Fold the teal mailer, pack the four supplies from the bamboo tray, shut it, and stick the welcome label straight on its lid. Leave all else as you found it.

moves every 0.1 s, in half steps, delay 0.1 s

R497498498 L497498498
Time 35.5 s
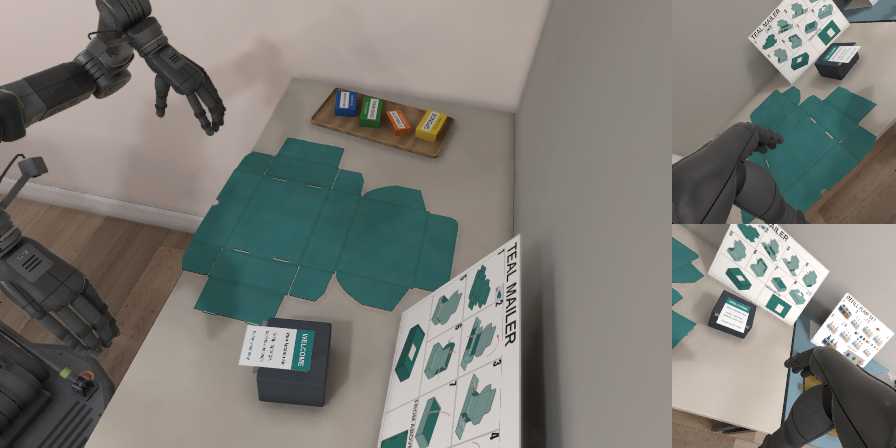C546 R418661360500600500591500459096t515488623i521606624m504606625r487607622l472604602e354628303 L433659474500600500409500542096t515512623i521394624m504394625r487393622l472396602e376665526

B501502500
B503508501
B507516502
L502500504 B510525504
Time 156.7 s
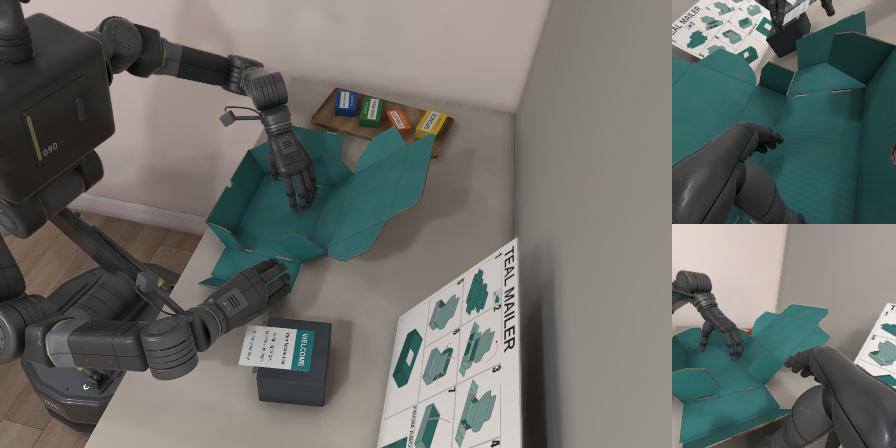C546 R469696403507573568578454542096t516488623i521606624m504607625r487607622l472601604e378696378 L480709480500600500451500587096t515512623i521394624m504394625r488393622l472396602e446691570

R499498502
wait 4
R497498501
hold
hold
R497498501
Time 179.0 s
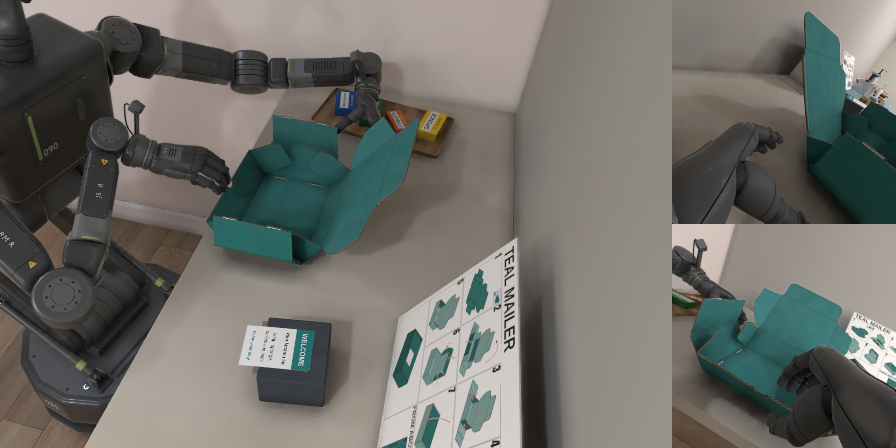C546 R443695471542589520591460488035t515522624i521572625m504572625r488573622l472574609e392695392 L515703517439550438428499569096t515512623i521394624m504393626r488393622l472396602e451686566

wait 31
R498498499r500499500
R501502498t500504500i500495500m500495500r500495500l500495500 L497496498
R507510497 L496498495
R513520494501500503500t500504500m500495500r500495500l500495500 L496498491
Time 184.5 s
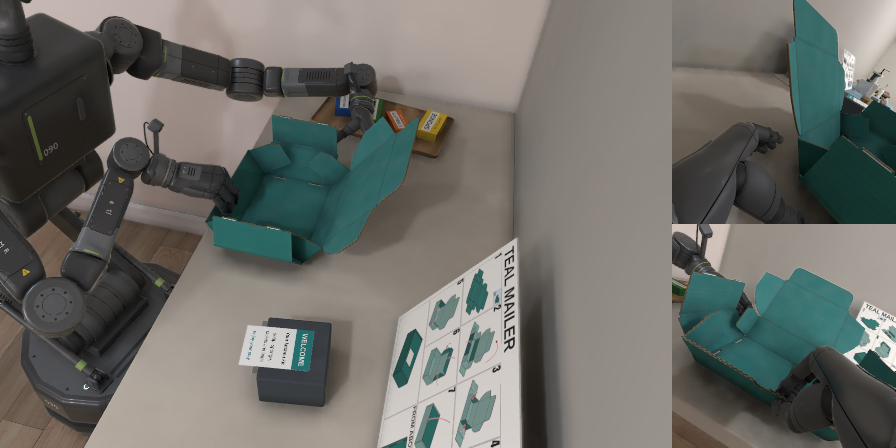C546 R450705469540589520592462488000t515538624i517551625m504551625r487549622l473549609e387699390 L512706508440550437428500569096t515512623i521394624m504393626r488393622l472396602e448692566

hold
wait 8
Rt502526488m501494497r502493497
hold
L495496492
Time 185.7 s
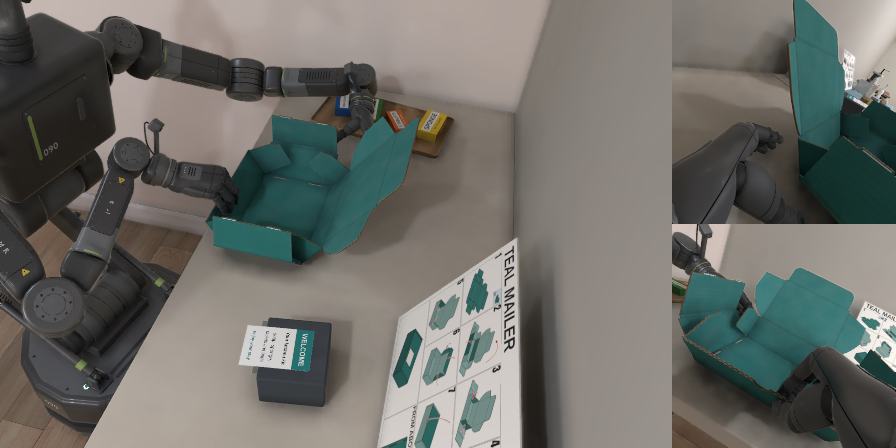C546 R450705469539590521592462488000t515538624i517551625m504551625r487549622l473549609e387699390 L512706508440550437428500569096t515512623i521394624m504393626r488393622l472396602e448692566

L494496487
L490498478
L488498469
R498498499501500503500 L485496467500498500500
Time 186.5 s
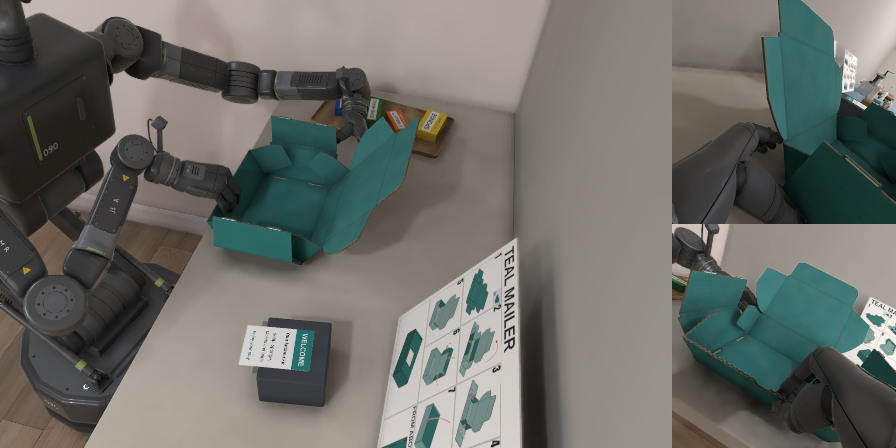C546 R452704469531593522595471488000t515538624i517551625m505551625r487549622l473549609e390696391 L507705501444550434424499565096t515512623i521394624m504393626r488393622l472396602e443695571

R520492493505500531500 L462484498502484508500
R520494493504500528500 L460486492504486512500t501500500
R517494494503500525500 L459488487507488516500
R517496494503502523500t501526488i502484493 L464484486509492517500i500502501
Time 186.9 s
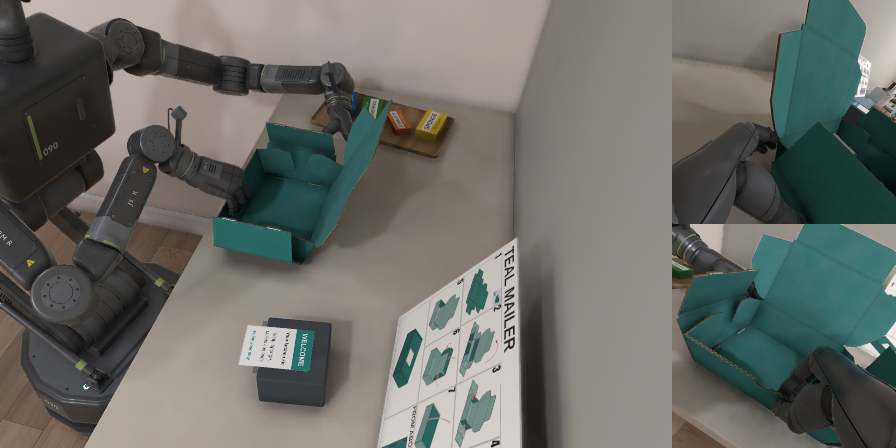C546 R455703468512596524599491487000t515538624i517551625m505550625r487548622l473549609e394692393 L500702500447548430418492557096t514512623i521393624m504393626r488393622l472396602e437695579

R515496495503502518500 L472480485509494517500
R511496497502500515500i501486494 L481472484509496517500t502500500
R510496499502500513500i498491497 L486464485507496516500
R507498500501500510500 L490462482506490513500i501502501
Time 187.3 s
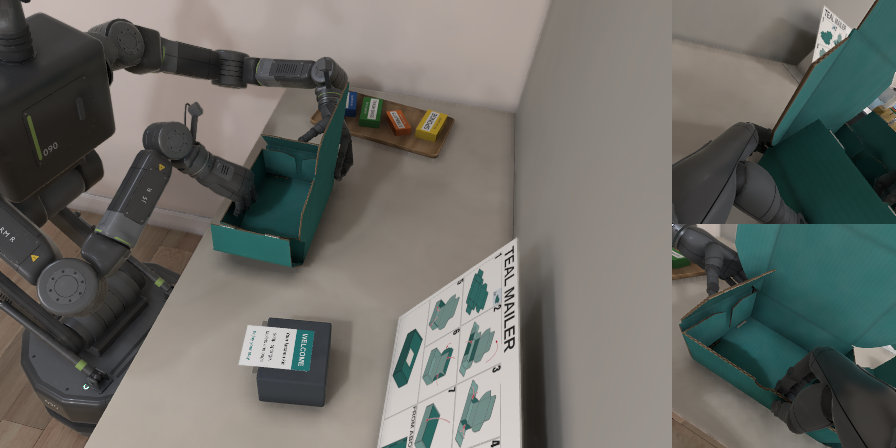C546 R457703467501597526599503487000t515538624i520550625m505550625r487548622l473549609e397690395 L496698497444546431418479553096t514512623i520393624m504393625r488393622l472396602e437692581

R505500499i500488495m500496498 L491464480505480510500t503500500i501503501
L492478479502472504500
Ri499490495 L491492476498466499500m501502500
L493510480493466496500t501499500
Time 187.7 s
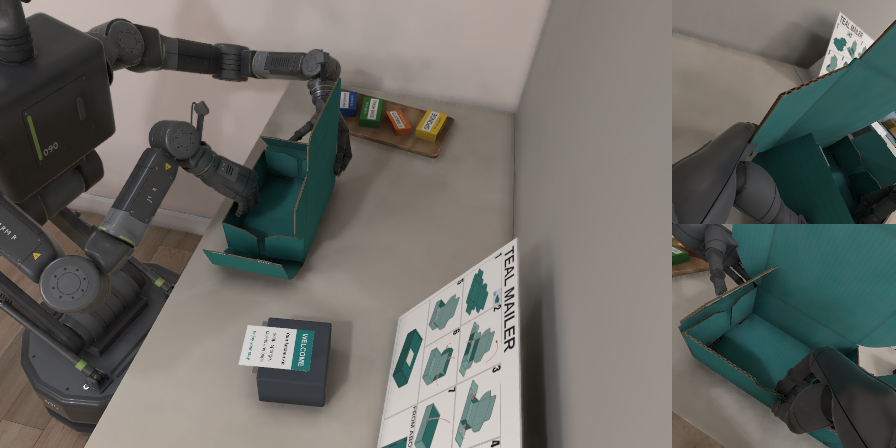C546 R458703467498596526599505487000t515537624i522550626m505550625r487548622l473549609e397690395 L496694493455545423411475538096t516514622i521395624m504393625r487393621l472396602e435690585

R499498502500500500500t500528488i498491496r501494497 L495522485491472495500t501498500
L498530496492486490500e472512516
L500532507495502485500t500496501
Rt501527488i499489496r502494496 L503532518498516480500t499496501
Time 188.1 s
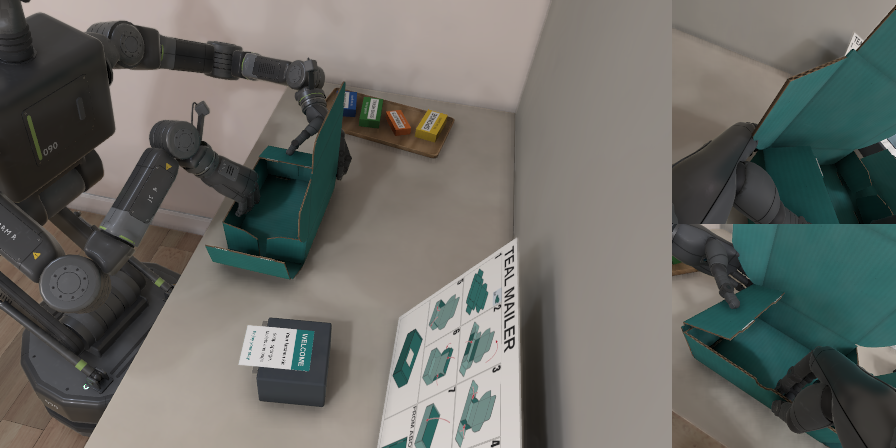C546 R458703467498596526599506487000t515538624i521552626m505551625r487548622l473549609e398689395 L496698492466543416406482529096t520513622i522394624m504394625r488393621l472396602e430691588

L507530523500524481500t497494501
L506524522499522483500t493495501
L504518516499518486500t491495501
L503516514t488496501i499502500
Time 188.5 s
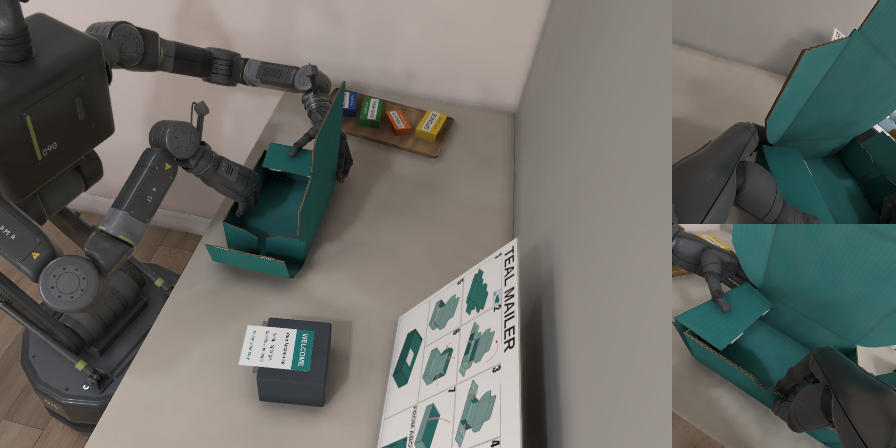C546 R458703467498596527599505487000t516538624i523551626m505551625r487548622l473549609e398689396 L497701495459545421410491542096t529510622i522394624m504394625r488393621l472396602e430695585

L503514511501506494500t483496501i498503500
L502512508t480496501i498504501
Lt477497500i498505501
Lt474497500i499505502
Lt472496499i499507502
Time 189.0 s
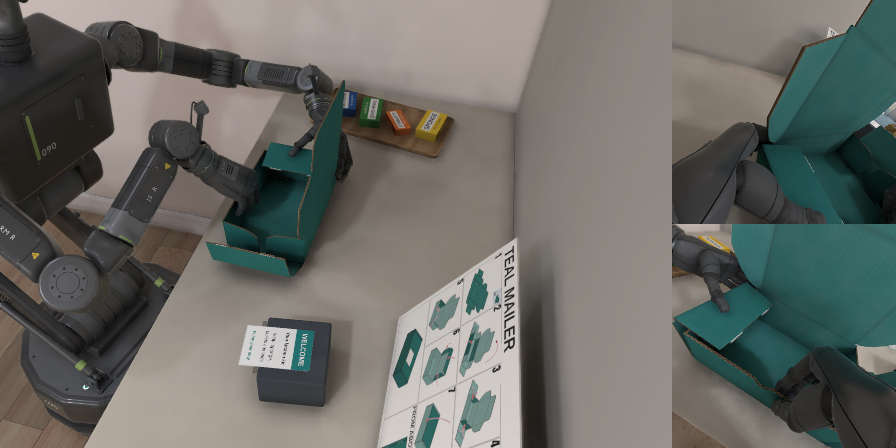C546 R458703467498596527599505487000t516538624i523551626m505551625r487548622l473549609e398689396 L497702496458546421410492543096t531510622i520396624m504394625r488393621l472396602e430695585

Lt470495499i500509502
Lt468494499i500509502
Lt465493498i500509502
Lt464492498i500509502
Li500510502
Lt464493497
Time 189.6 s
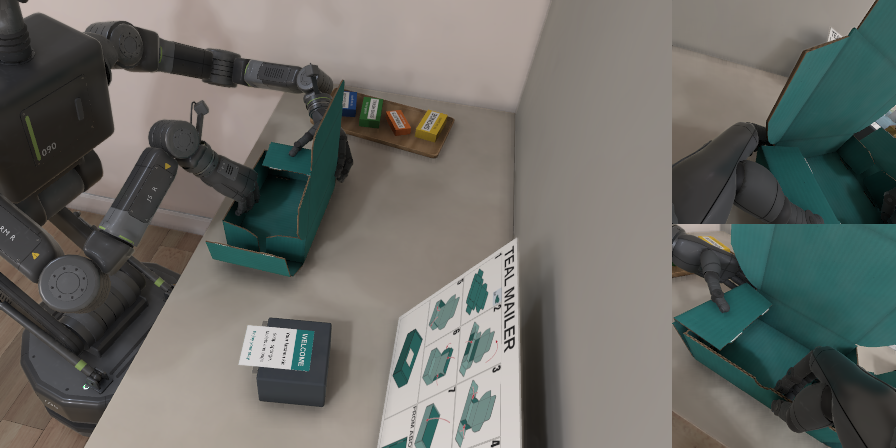C546 R458703467498596527599505487000t516538624i523551626m505551625r487548622l473549609e398689396 L497701495458545421410491542096t528510623i520399625m504394625r488393621l472396602e430695585

Li501510502
hold
Lt464493496i502509503
Lt467494496
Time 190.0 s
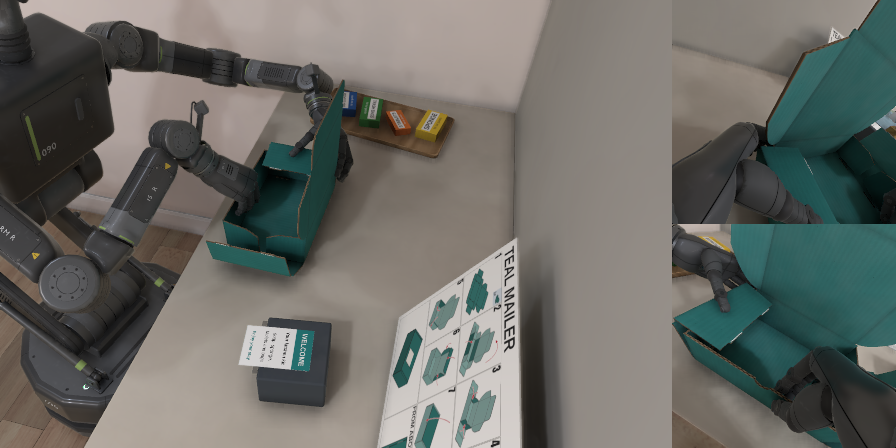C546 R458703467498596527599505487000t516538624i523551626m505551625r487548622l473549609e398689396 L497701495458545421410490542096t527510624i520399625m504394625r488393621l472396602e431695585

Rt500518493i498493497m500497499r501496498 Lt465494496i502510502
Rt500504499i499498500m500499500r500499500 Lt469495497i501508501
Rt500499500i500501500m500501500r500501500l500501500 Lt470495497
Rt500499500i501501500m500502500r500501500l500502500 Lt471495497i500506501
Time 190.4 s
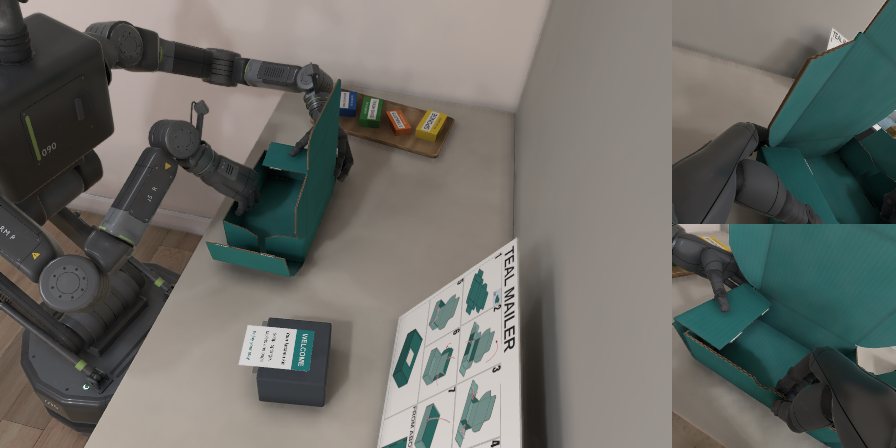C546 R458703467498596527599505487000t516537625i522552626m505551625r487549622l473549609e398689396 L497701496459545421410490542096t527510623i522402626m504394625r488393621l472396602e430695586

Rt500499500i501502500m500502500r500502500l500503500 Lt472495498i500507502
Rt500498500i500503500m500503500r500503500l500503500 Lt472496498
Rt499494500i500510500m500508500r499510500l500509500 Lt474496498
Rt499488500i499517500m500513500r501513500l499516500 Lt475496499i499506501
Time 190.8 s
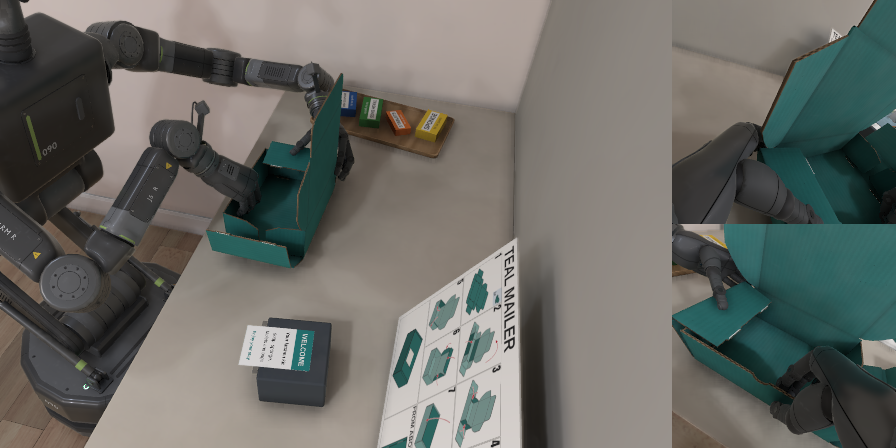C546 R458703468498596526599505487007t516534625i523556626m505555625r487553622l473553609e398689396 L498701497459545421410491542096t528512623i522402627m504394625r488393621l472396602e430695586

Rt499485500i499517500m500513500r501516500l500520500 Lt476496499
Rt500483500i499516499m500515500r501516500l500519500 Lt477496499i499504500
Rt500482500i499515499m500516500r500517500l499519500 Lt476495499
Rt500484499i499515499m500518500r499520500l500517500 Lt479496499
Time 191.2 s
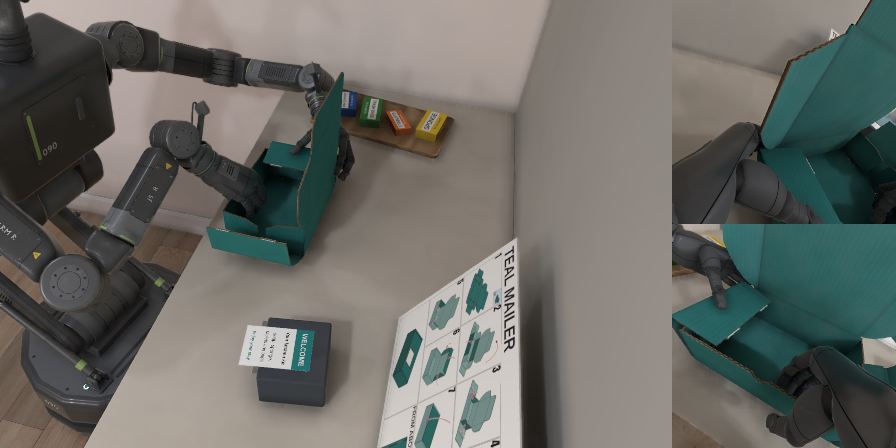C546 R458703467498596526599505487045t515515625i522577625m505573625r488573622l472578610e398689396 L498701497458545421410491543096t528512623i521403626m504394625r488393621l472396602e431695585

R498498499t500491500m500514500r500513500 Lt480496499i499505501
Ri500505500r500509499 Lt481496499i499506502
Rl501501499 Lt481497500
Lt482497500i499505501
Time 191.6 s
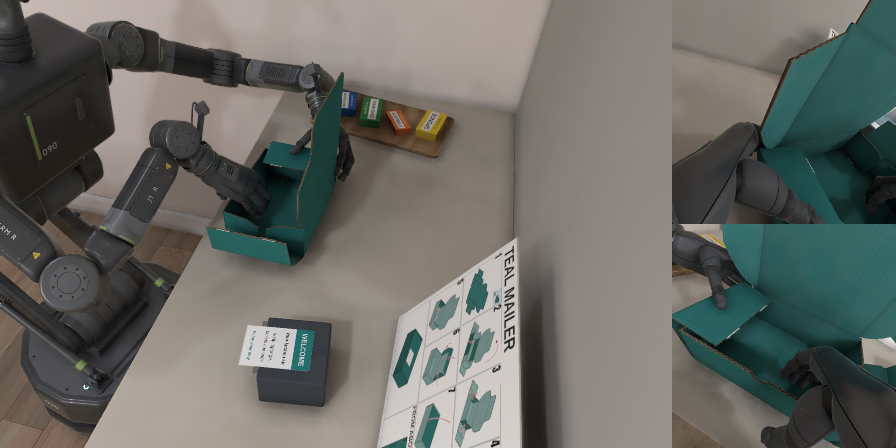C546 R458703467498596526599505487066t515506625i521587625m504587625r488587621l472589609e398689396 L498701497458546421410491543096t529512622i521402626m504394625r488393621l472396602e431695585

Lt484497500
Li499504500
Li499503500
Rl499504499
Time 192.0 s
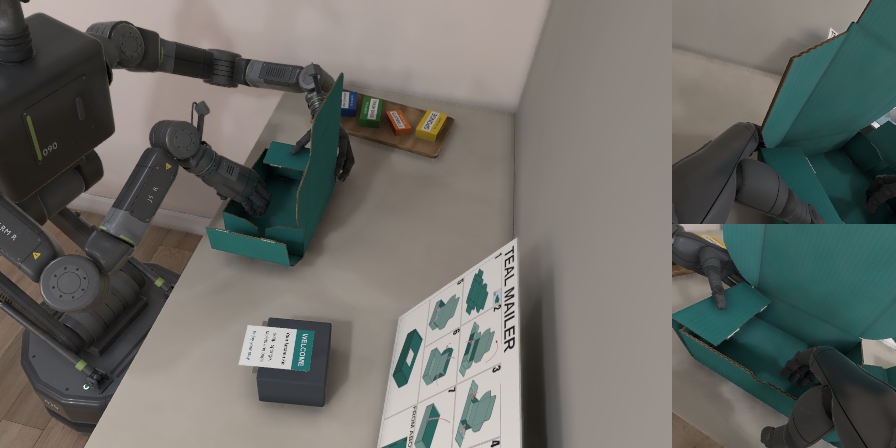C546 R458703467498596526599505487066t515506625i521587625m504587625r488588621l474586610e398689396 L497702496458546422410492543096t530512622i521402626m504394625r488393621l472396602e431695585

R498496499 Lt483497500
R498492499 Lt483497500
R498484499 Li499504501
R497474501 Lt483496500
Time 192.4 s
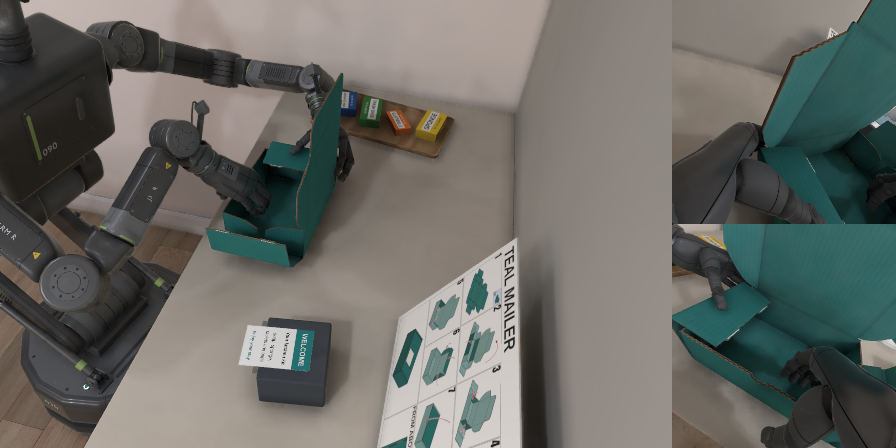C546 R458702467498596526599505487066t515506625i521587625m504587625r488588621l473590609e398689396 L497702496458546422410492543096t531511622i521402626m504394625r488393621l472396602e431695585

R497462498e514472497 Li499505501
R494450494497496498500e515452486 Li499506501
R491444488494494494500e513440475
R485440479490488489500e505442468 Li499506501
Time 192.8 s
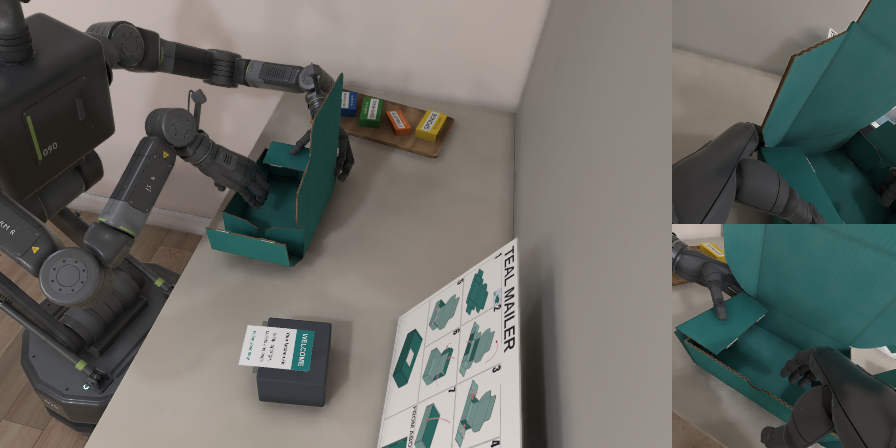C546 R457694466499597524599503489066t515506625i521587625m504587625r488588621l473590609e400681393 L497702497458546422410492543096t531512622i520402626m504394625r488393621l472396602e430695585

R478442471485484486500e497442458 Li499506501
R474440461480478483500e488446453 Li499507501
R471442455479474480500
R470446449480472479500 Li499506501
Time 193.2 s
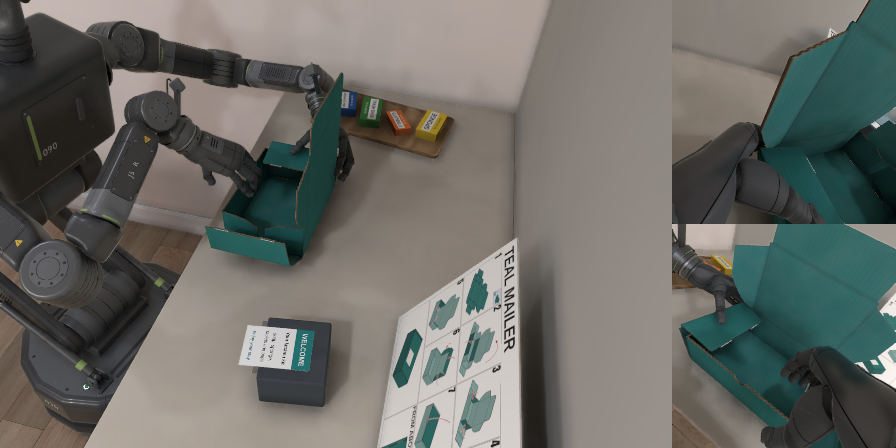C546 R453683459507599513600492502066t515506625i521587625m504587625r488588621l473590609e399671385 L497702496458546422410492543096t530512622i520403626m504394625r488393621l472396602e431695585

R472454441483472478500
R479466429488474477500
R487478417495472474500
R495492404502472473500
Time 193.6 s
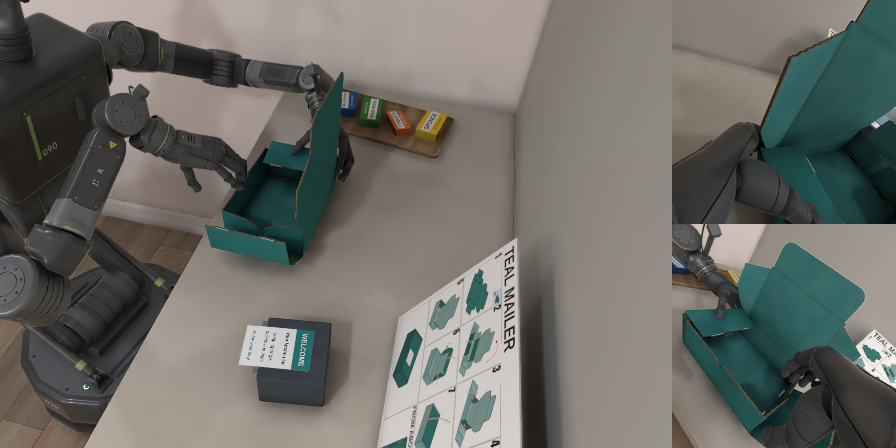C546 R450676446522597507595477522066t515506625i521587625m504587625r488588621l473590609e387670372 L497702497458546422410492543096t531512622i520403626m504394625r488393621l472396602e431695585

R500500395507472474500
R503506390509470473500
R504510393508470472500
R508514405505472473500
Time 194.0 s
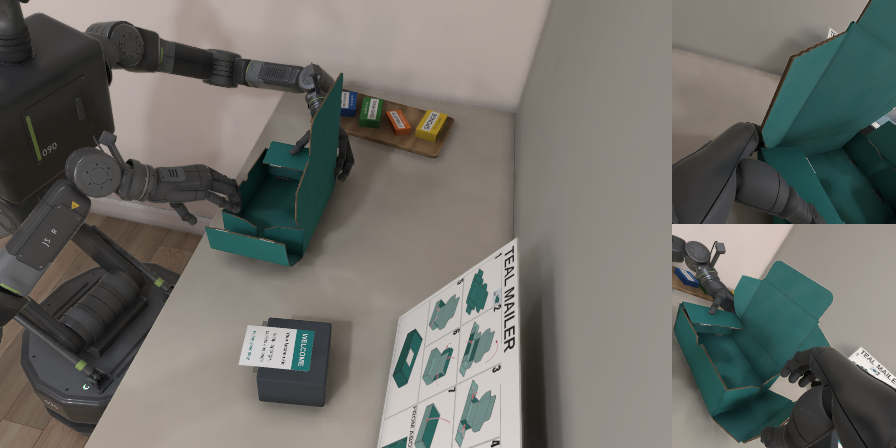C546 R451677426536592518583460538066t515506625i521587625m504587625r488588621l473590609e362677360 L497702496458546422410492543096t530512622i520403626m504394625r488393621l472396602e431695585

R513518419498472473500 Li500506501
R518522439490474473500
R522526455483476474500
R527532467479476473500
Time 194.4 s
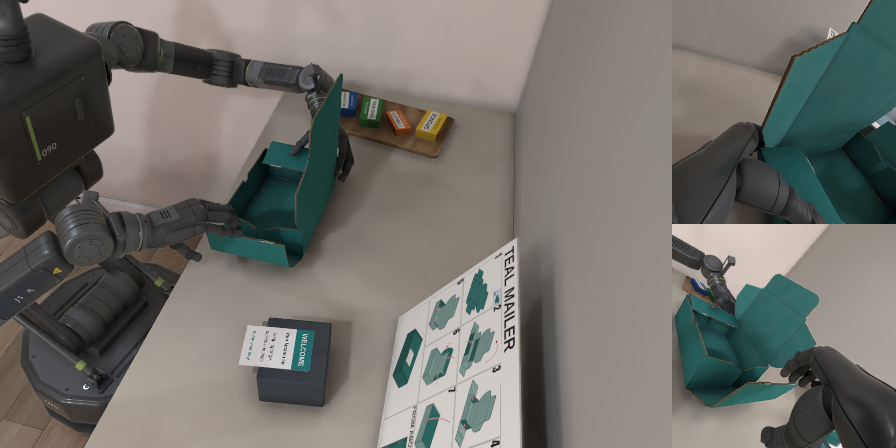C546 R455681412548585521567449553066t515506625i521587625m504587625r488588621l473590609e351680357 L497702496458546422410492543096t531512622i521403626m504394625r488393621l472396602e431695585

R527534474476476474500
R528534477476478474500
R528534477473478475500
R528536477473478475500
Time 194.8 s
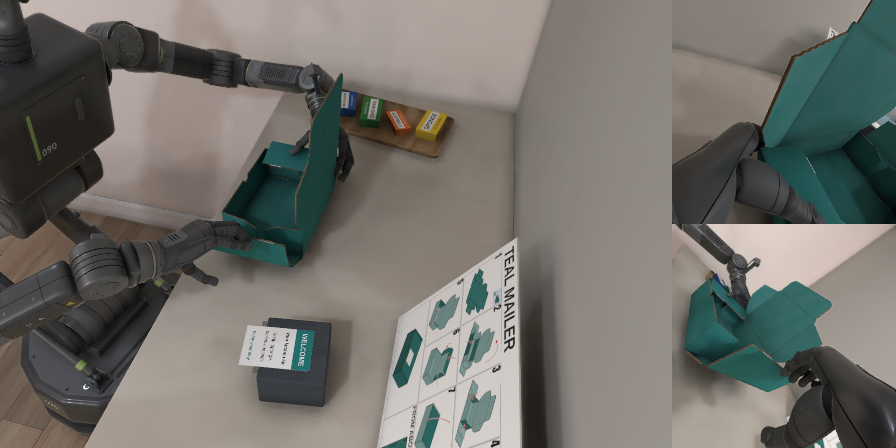C546 R461687407560579516549448570066t515506625i521587625m504587625r488588621l473590609e352685359 L497702496458546422410492543096t531512622i521403626m504394625r488393621l472396602e431695585

R527536479475478476500
R526542480477478477500
R523544481478480478500e511526516
R516546484482486483500
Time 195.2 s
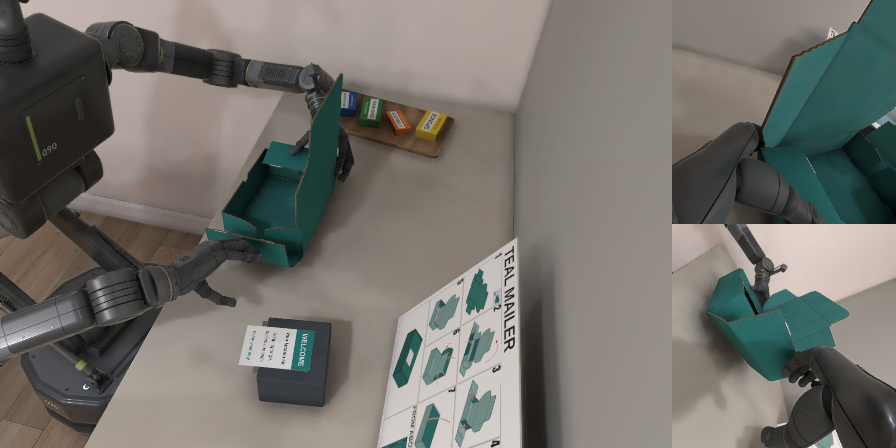C546 R466695403569571514530454584066t515506625i521587625m504587625r488588621l473590609e355691363 L497702496458546422410492543096t531512622i521403626m504394625r488393621l472396602e431695585

R512544488487490487500
R506538494492494493500
R504528498 Li499506501
R500514500
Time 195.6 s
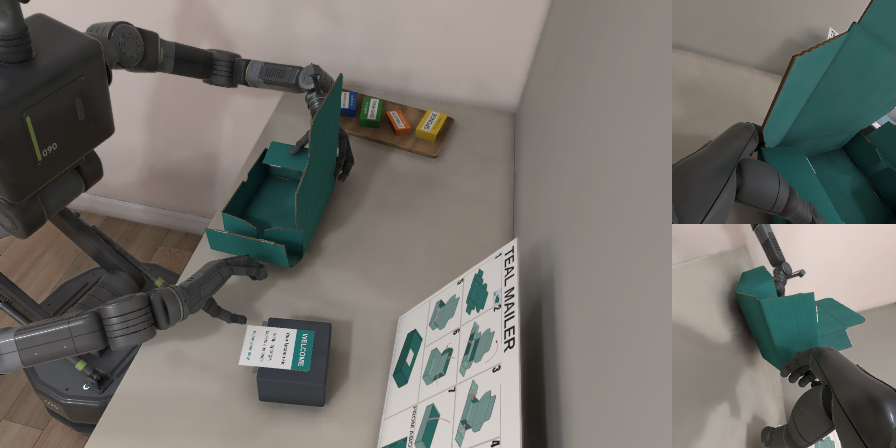C546 R468703401572568513523458588066t515506625i521587625m504587625r488588621l473590609e355695365 L497702496458546422410492543096t531512622i521403626m504394625r488393621l472396602e431695585

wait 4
R499498502
R501498503
hold
hold
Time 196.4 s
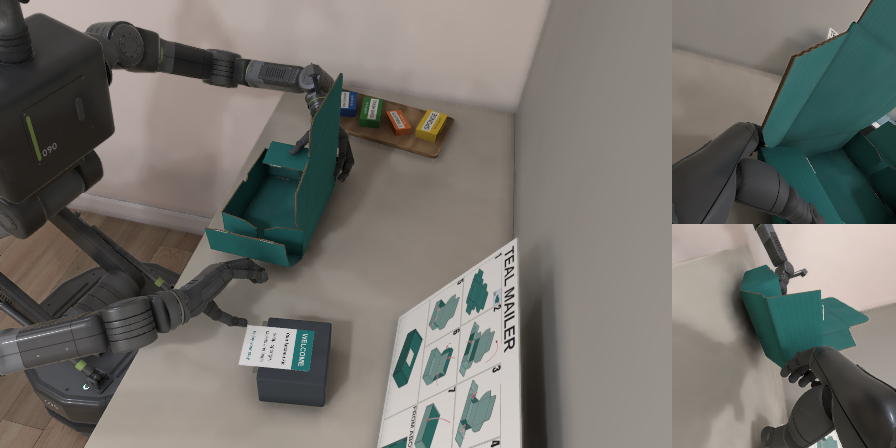C546 R468704401572568513523458588066t515506625i521587625m504587625r488588621l473590609e355695365 L497702496458546422410492543096t531512622i521403626m504394625r488393621l472396602e431695585

hold
L496512500
L495512497
L495512492
L495512490
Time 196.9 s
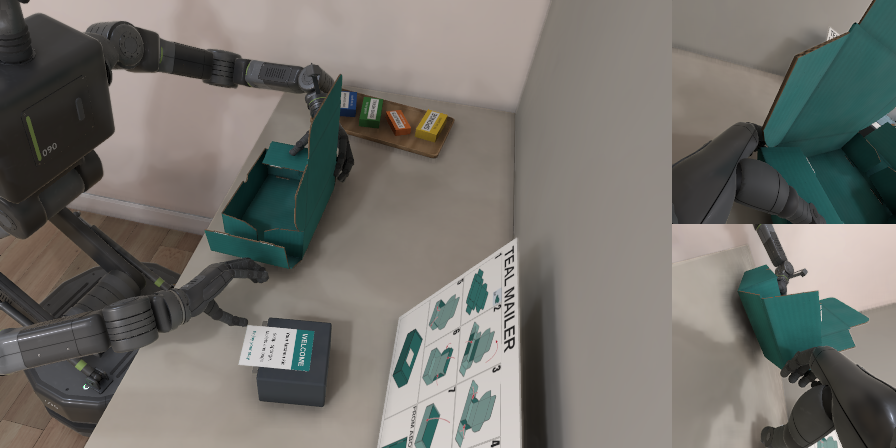C546 R468704401572568513523458588066t515506625i521587625m504587625r488588621l473590609e355695365 L497702496458546422410492543096t531512622i520403626m504394625r488393621l472396602e431695585

L493512491
L494512494
hold
R497498501
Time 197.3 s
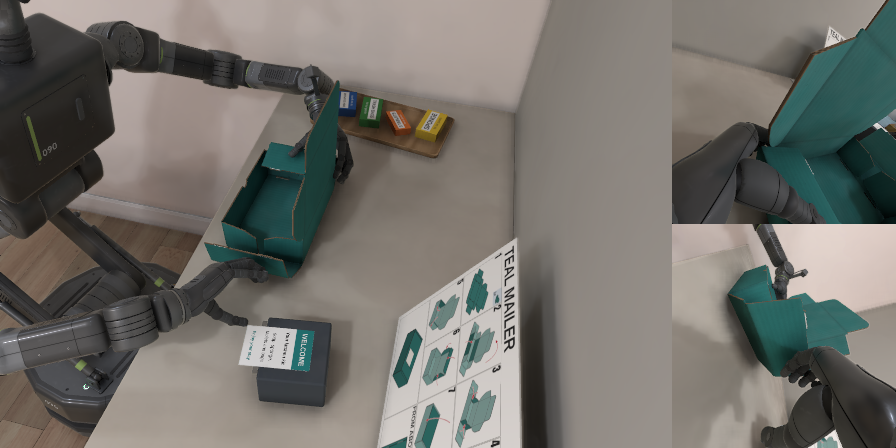C546 R469703401572568513523458588066t515506625i521587625m504587625r488588621l473590609e355695365 L497702495458546422410491543096t531512622i520403626m504394625r488393621l472396602e431696585

hold
Li501505501
hold
R500496504501500498500
R501492514
R503488530504500498500
R504484544508502498500 Li501505501
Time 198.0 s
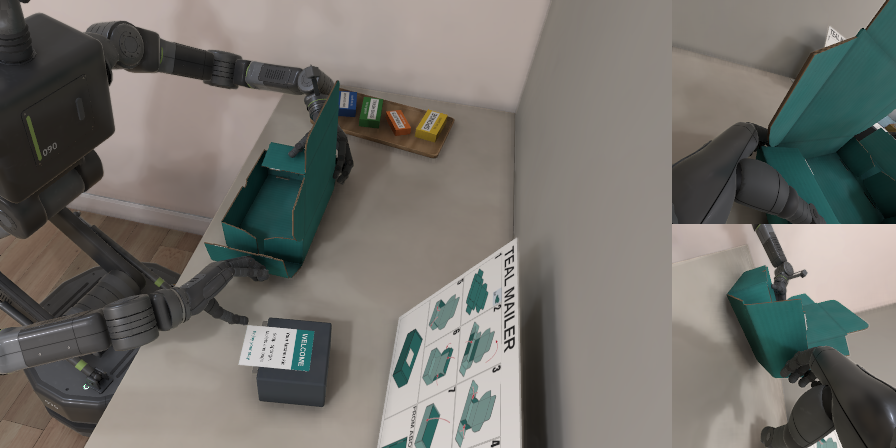C546 R469703403573567514523457587066t515506625i521587625m504587625r488588621l473590609e356695366 L497702494458546422410491543096t530512622i520403626m504394625r488393621l472396602e431696585

R507480555514502497500
R509476559517500494500
R512478558520500493500m499501500 L495510497i502506501
R513484557523500493500e516522524
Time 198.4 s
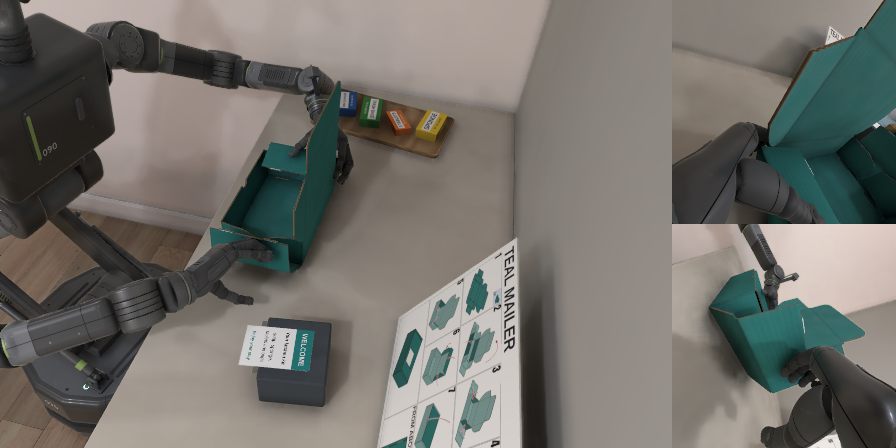C546 R471699413575564519523449583065t515506625i521585625m504587625r488588621l473590609e359698369 L497702494458546422410491543096t531513622i520403626m504394625r488393621l472396602e431696584

R513490557525500494500i500503500
R513494557523500493500
R514502555522500494500i500502500
R513504552519498495500 Li500503501
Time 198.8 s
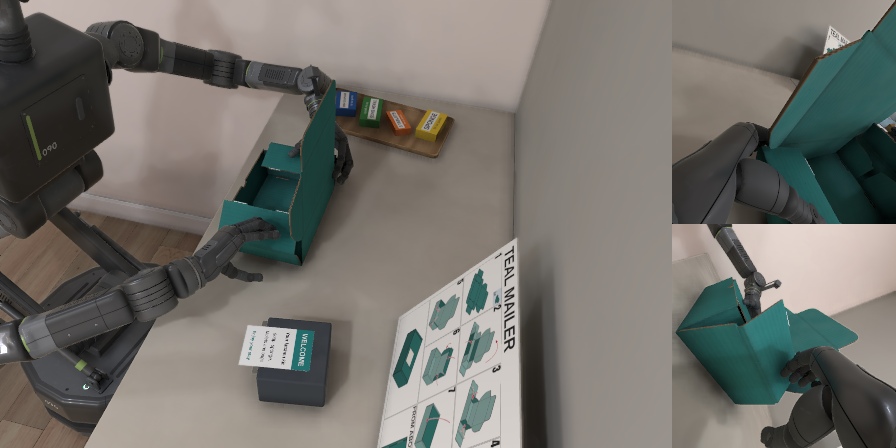C546 R474697425577557528520436574067t515506625i521588625m504588625r488588621l473590609e361704375 L497702494458546422410491543096t531512622i522405626m504394625r488393621l472396602e431696584

R513508548518498497500i500501500
R514510546515498498500
R515514544515498498500 Li500504501
R515514544515498498500 Li500503501
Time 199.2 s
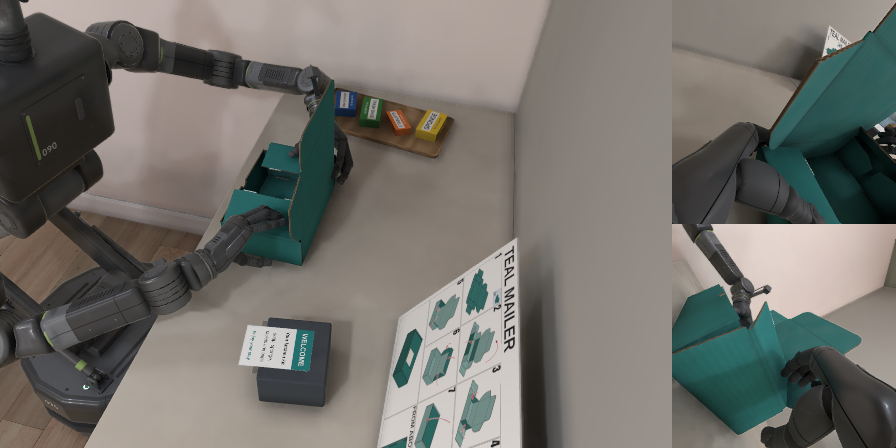C546 R477699434578551536518427566067t515506625i520588625m504588625r488588621l473590609e365710383 L497702494458546422410491543096t531512622i521405627m504394625r488393621l472396602e431696584

R512514538513498498500i501500501 Li499502500
R509510528508498498500
R504506516504498500500 Li499501500
Rt500501500i501501500m501499500r500498500l500499500
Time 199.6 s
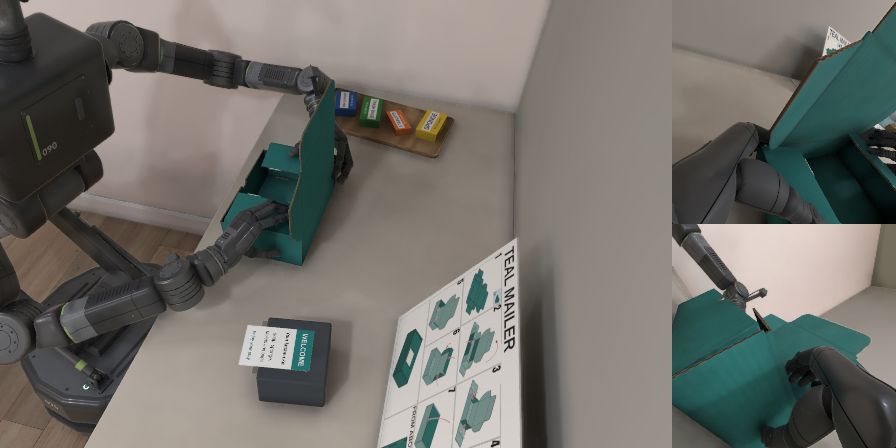C546 R479701441578547541516421560068t514506625i521589626m504588625r488588621l473590609e367714389 L497702494458546422410492543096t531512622i521405627m504394625r488393621l472396602e431696584

Rt502508500i500498500m501498500r500496500l500496500
Li500501500
Rt503507500i500497500 Li501500500
Li500499500
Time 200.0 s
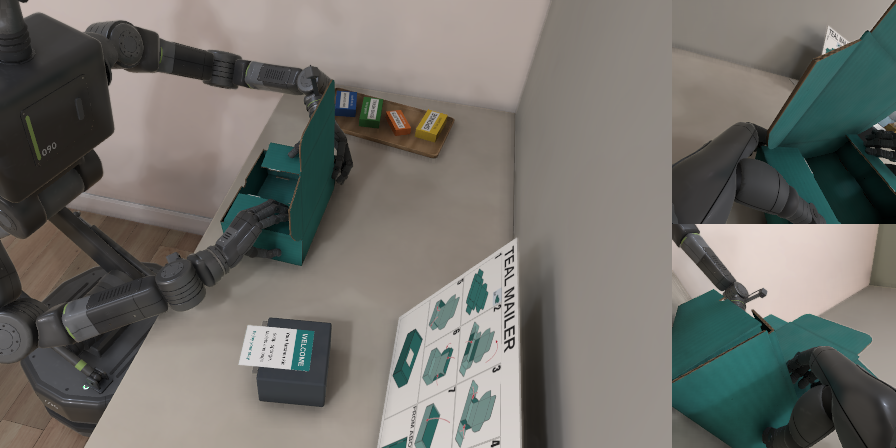C546 R479701441578548541517421560066t513507624i521589626m504586625r488585621l473586609e367714389 L497702494458546422410492543096t531512622i520404627m505394625r488393621l472396602e431696584

Ri500497500
R501500505496500500500t504506500 Li500498499
R501502505491502499500e506486483 Li500493498
R502504508481502500500 Li501492498
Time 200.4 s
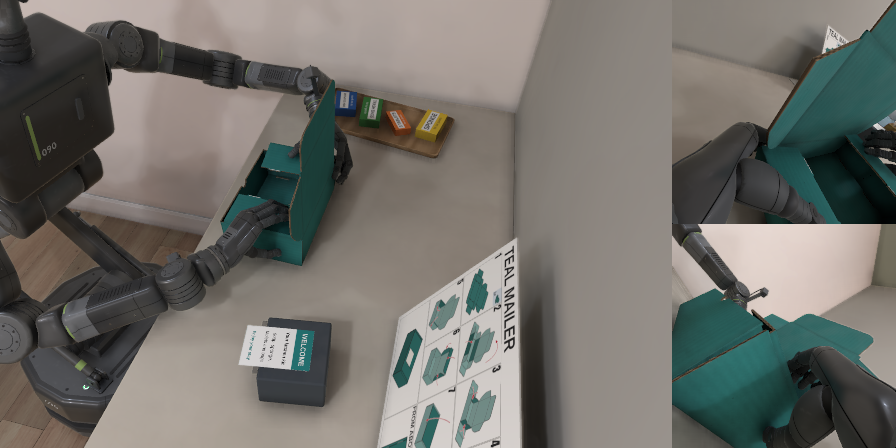C546 R479701441578549539517423562065t514507624i521589626m504586625r488584621l473586609e367713388 L496702494458546422410492544096t531511622i521401626m504394625r488393621l472396602e431696584

R504508509473504502500
R503508511467504504500
R501512510464504502500
R501512510464504502500t503503501
